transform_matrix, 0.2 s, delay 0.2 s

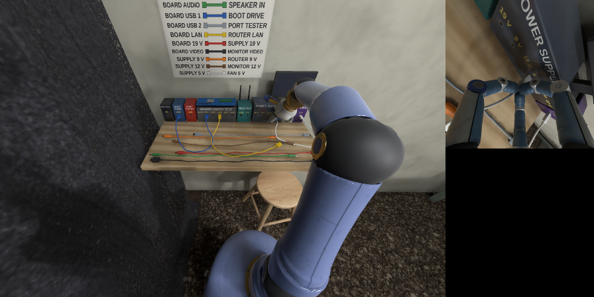R 642 -110 48, 62 -1 -79, 40 -85 32, 3, tips 0 -10 132, 6 4 131, -9 5 132. Base. Head 0 44. Camera 23 151 440, 72 0 -69, 0 -100 0
matrix: 0.675 0.405 0.617 0.642 0.519 -0.855 -0.006 -0.110 0.525 0.324 -0.787 0.048; gripper: 0.003; thumb: 0.000 -0.010 0.132; index: 0.006 0.004 0.131; middle: -0.009 0.005 0.132
base: 0.000 0.000 0.000
head: -0.001 0.767

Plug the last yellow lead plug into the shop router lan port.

matrix: 0.621 0.498 0.606 0.616 0.636 -0.771 -0.019 -0.108 0.458 0.397 -0.795 0.086; gripper: 0.017; thumb: 0.000 -0.017 0.133; index: 0.014 0.008 0.132; middle: -0.015 0.009 0.133
